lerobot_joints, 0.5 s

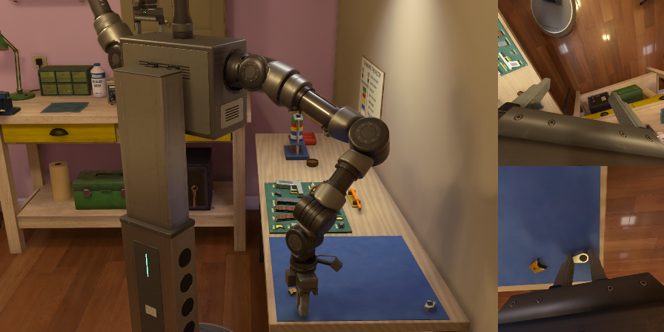R joints -16 73 -122 98 51 -21 -54, -147 -528 11, 0 0 -100, -74 -67 0, 26. L joints -4 139 22 117 -74 49 135, 366 429 578, 0 0 -100, 0 100 0, 110. Torso joints 867. Base. Camera -1204 -1049 863, 78 51 -36, 54 -84 0
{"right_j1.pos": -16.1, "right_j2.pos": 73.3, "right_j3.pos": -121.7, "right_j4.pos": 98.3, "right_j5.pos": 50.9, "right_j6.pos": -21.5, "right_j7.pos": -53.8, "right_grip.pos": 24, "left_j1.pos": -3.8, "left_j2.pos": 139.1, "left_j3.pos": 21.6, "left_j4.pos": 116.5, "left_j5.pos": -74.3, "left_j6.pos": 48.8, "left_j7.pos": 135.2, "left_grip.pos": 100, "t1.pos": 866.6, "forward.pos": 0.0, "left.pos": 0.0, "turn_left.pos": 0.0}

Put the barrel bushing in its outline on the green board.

{"right_j1.pos": -14.1, "right_j2.pos": 80.5, "right_j3.pos": -121.6, "right_j4.pos": 109.7, "right_j5.pos": 50.1, "right_j6.pos": -22.6, "right_j7.pos": -63.9, "right_grip.pos": 17, "left_j1.pos": -3.9, "left_j2.pos": 139.1, "left_j3.pos": 21.6, "left_j4.pos": 116.4, "left_j5.pos": -74.3, "left_j6.pos": 48.8, "left_j7.pos": 135.2, "left_grip.pos": 100, "t1.pos": 866.6, "forward.pos": 0.0, "left.pos": 0.0, "turn_left.pos": 0.0}
